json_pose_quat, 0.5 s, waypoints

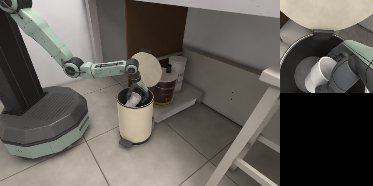R 642 95 327, -36 -13 -92, 75 55 -37, 77, tips 19 11 149, 27 113 152, 5 100 150, -16 104 146. Camera 830 -771 959, -14 82 -55, 98 18 1
{"arm": {"position": [0.642, 0.095, 0.327], "rotation": [0.130, -0.450, -0.872, 0.144], "gripper": 0.077, "thumb": [0.019, 0.011, 0.149], "index": [0.027, 0.113, 0.152], "middle": [0.005, 0.100, 0.150], "ring": [-0.016, 0.104, 0.146]}}

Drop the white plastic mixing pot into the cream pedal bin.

{"arm": {"position": [0.644, 0.095, 0.224], "rotation": [0.125, -0.451, -0.872, 0.141], "gripper": 0.061, "thumb": [0.019, 0.021, 0.149], "index": [0.027, 0.112, 0.152], "middle": [0.005, 0.092, 0.149]}}
